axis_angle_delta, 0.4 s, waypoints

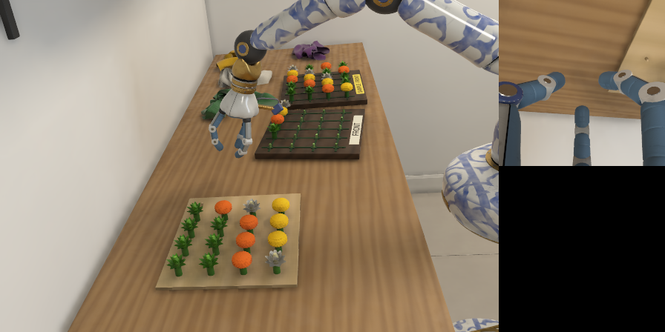R 693 -149 104, 28 3 -96, 36 92 14, 42, tips 0 -29 147, 25 14 146, -25 15 146. Base. Camera 469 1045 663, 14 -88 -45, -99 -10 -11

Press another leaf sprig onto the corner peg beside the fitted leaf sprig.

position: 6.1 15.7 -1.5; rotation: 0.09 0.18 0.98 2.0; gripper: 4.2; thumb: 0.0 0.1 -0.1; index: 0.0 0.0 0.0; middle: 0.0 0.0 0.0
base: 0.0 0.0 0.0
